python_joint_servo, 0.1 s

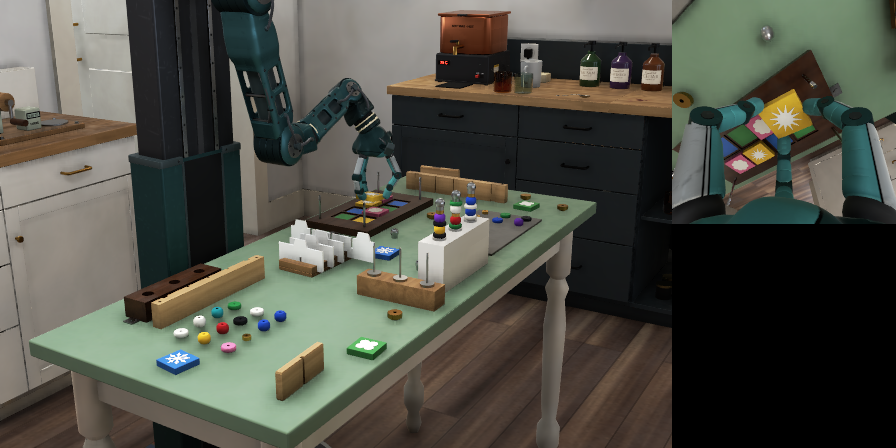R joints -95 11 102 -36 -95 -127, 125 371 90, 0 -8 -100, -85 -52 4, 54, tips 0 -36 152, 29 17 151, -31 18 152. Torso joints 768. Base. Camera 1330 -1225 644, -61 74 -30, 77 63 -2
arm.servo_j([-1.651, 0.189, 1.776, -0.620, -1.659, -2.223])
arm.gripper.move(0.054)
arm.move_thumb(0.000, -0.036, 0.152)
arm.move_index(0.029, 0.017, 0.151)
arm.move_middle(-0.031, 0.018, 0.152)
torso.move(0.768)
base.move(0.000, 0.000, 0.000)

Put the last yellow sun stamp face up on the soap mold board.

arm.servo_j([-1.705, 0.166, 1.693, -0.618, -1.575, -2.161])
arm.gripper.move(0.039)
arm.move_thumb(0.000, -0.027, 0.150)
arm.move_index(0.022, 0.012, 0.149)
arm.move_middle(-0.022, 0.009, 0.149)
